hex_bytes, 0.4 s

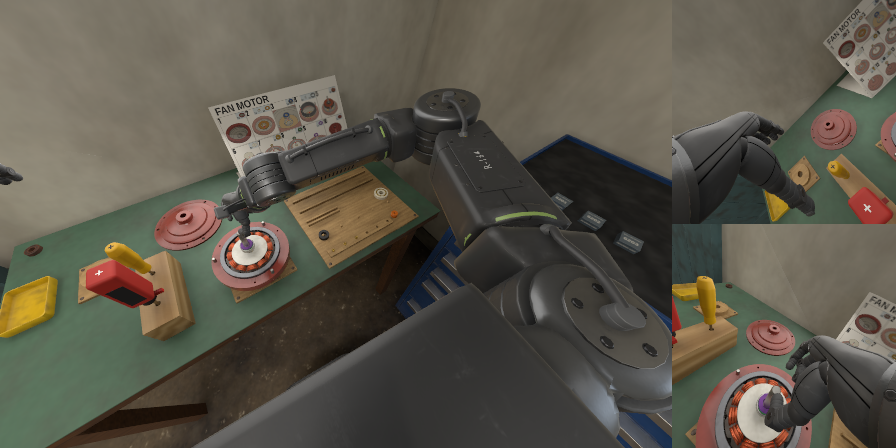R -225 409 297, -25 94 -23, -68 0 73, 23, tips 13 15 91, 13 64 92, 5 36 62, -8 34 55, -17 33 50. L -444 215 202, 0 100 0, 46 0 -89, 81, tips 13 10 103, 18 -89 104, 3 -90 105, -11 -90 102, -24 -88 86. Base. Camera 563, 0 80 60, 100 0 0

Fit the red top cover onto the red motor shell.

800800800800800800AC180E7DA84D80584F86780080C883800800800800800800800800800800800800000800800800800800800800800800800800800800800800800800800
